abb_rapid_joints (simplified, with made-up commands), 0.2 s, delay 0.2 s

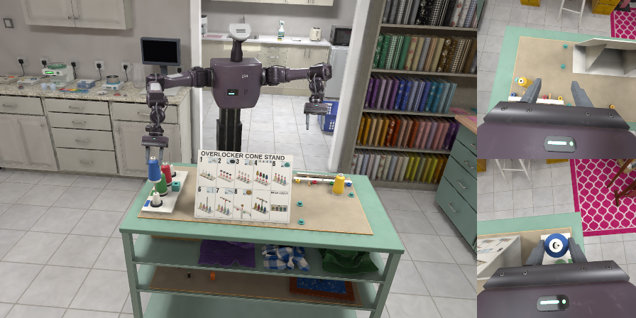R joints 96 59 -96 64 -62 -8 -70, 666 -497 1050, 48 -14 -87, -28 -96 0, 46. L joints 113 63 -98 99 -68 -1 -68, 610 290 1159, 55 -15 -82, -27 -96 0, 61. Torso joints 779. Base. Camera 2098 -441 1808, -86 20 -46, 21 98 4
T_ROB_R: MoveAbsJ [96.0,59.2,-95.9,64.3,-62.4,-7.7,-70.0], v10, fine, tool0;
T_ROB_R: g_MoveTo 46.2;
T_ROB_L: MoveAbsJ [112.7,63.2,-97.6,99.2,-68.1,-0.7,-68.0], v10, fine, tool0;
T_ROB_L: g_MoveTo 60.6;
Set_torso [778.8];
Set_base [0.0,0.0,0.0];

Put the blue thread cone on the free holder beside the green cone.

T_ROB_R: MoveAbsJ [88.5,58.8,-96.8,63.8,-54.0,-8.0,-70.0], v200, fine, tool0;
T_ROB_R: g_MoveTo 41.1;
Set_base [0.0,-0.1,0.0];
